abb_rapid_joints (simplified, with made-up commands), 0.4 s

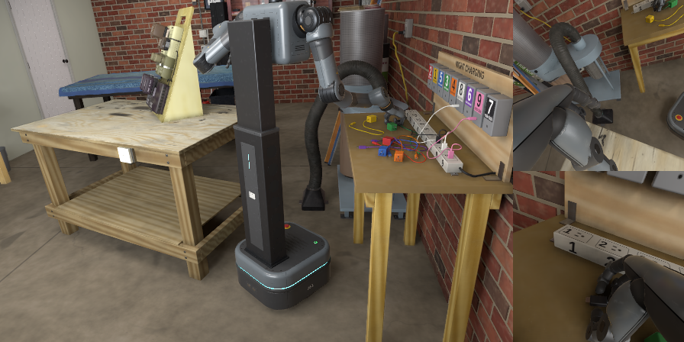R joints -1 12 -13 80 -15 -41 79, 565 -290 860, 27 29 -92, 70 -72 -2, 12, tips 17 27 108, 26 66 109, 6 44 75, -13 40 67. L joints -44 31 64 132 87 -101 -34, 181 522 1162, -21 -4 -98, -92 34 18, 71, tips 17 13 122, 29 -104 124, 6 -44 75, -13 -40 67. Torso joints 856. Base. Camera -1113 -1315 1438, 55 74 -39, 78 -62 -8
T_ROB_R: MoveAbsJ [-1.2,12.5,-12.6,79.9,-15.1,-41.2,78.7], v10, fine, tool0;
T_ROB_R: g_MoveTo 11.8;
T_ROB_R: Set_thumb [17.4,26.6,107.7];
T_ROB_R: Set_index [25.7,66.1,108.9];
T_ROB_R: Set_middle [5.6,43.7,75.0];
T_ROB_R: Set_ring [-13.1,40.4,66.7];
T_ROB_L: MoveAbsJ [-43.8,31.2,63.6,132.0,87.4,-101.5,-33.6], v10, fine, tool0;
T_ROB_L: g_MoveTo 70.5;
T_ROB_L: Set_thumb [16.6,13.2,121.7];
T_ROB_L: Set_index [28.8,-103.9,124.2];
T_ROB_L: Set_middle [5.6,-43.9,74.7];
T_ROB_L: Set_ring [-13.1,-40.2,66.7];
Set_torso [856.4];
Set_base [0.0,0.0,0.0];

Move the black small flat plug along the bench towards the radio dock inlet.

T_ROB_R: MoveAbsJ [-1.1,12.4,-12.5,79.3,-15.1,-40.7,78.8], v10, fine, tool0;
T_ROB_R: g_MoveTo 4.3;
T_ROB_R: Set_thumb [17.4,31.6,107.7];
T_ROB_R: Set_index [25.5,59.0,108.9];
T_ROB_R: Set_middle [5.6,43.8,74.5];
T_ROB_R: Set_ring [-13.2,40.5,66.3];
T_ROB_L: MoveAbsJ [-43.8,31.3,63.5,132.1,87.3,-101.5,-33.4], v10, fine, tool0;
T_ROB_L: Set_thumb [16.7,12.9,122.2];
T_ROB_L: Set_index [28.8,-105.8,124.2];
T_ROB_L: Set_middle [5.6,-43.4,74.8];
T_ROB_L: Set_ring [-13.1,-40.2,66.8];
